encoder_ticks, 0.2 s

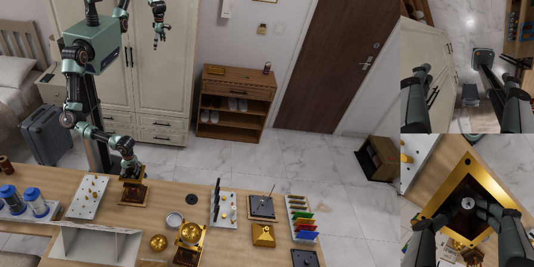R joints 8 40 80 42 -89 -62, 455 -491 197, 3 4 -100, 57 82 5, 33, tips 0 -25 146, 12 25 147, -12 25 147. L joints 14 125 138 -55 76 -51, 315 326 581, 0 0 -100, 0 -100 0, 126, tips 0 75 145, 12 -74 147, -12 -74 147. Torso joints 943. Base. Camera 938 -1327 1377, -12 73 -67, 97 24 9
2142,2505,2953,2530,1039,1344,33,0,-25,146,12,25,147,-12,25,147,2206,3472,3614,1421,2907,1463,126,0,75,145,12,-74,147,-12,-74,147,943,0,0,2048

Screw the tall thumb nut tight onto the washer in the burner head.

2134,2540,2996,2564,1013,1367,34,0,-26,146,12,25,147,-12,25,148,2206,3471,3614,1421,2908,1464,126,0,75,145,12,-74,147,-12,-74,147,943,0,0,2048
